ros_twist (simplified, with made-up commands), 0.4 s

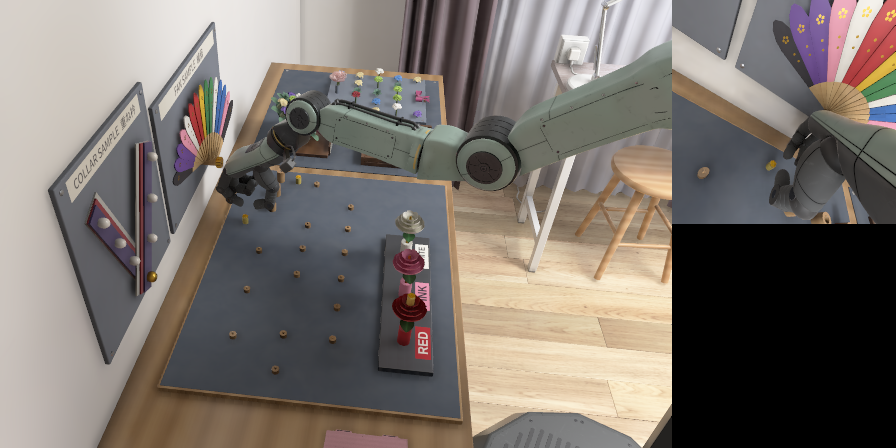R 835 88 46, 0 0 -100, 96 28 0, 9, tips 22 36 129, 24 76 130, 8 52 90, -13 49 80. Base. Camera 205 868 809, 37 -68 -63, -86 -50 4

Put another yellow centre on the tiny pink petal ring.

twist: {linear: {x: 0.003, y: 0.004, z: -0.004}, angular: {x: 0.00, y: 0.00, z: 0.00}}
gripper: {position: 0.009}
thumb: {thumb_x: 0.000, thumb_y: 0.000, thumb_z: 0.000}
index: {index_x: 0.000, index_y: 0.000, index_z: 0.000}
middle: {middle_x: 0.000, middle_y: 0.000, middle_z: 0.000}
ring: {ring_x: 0.000, ring_y: 0.000, ring_z: 0.000}
cmd_vel: {linear: {x: 0.000, y: 0.000}, angular: {z: 0.000}}
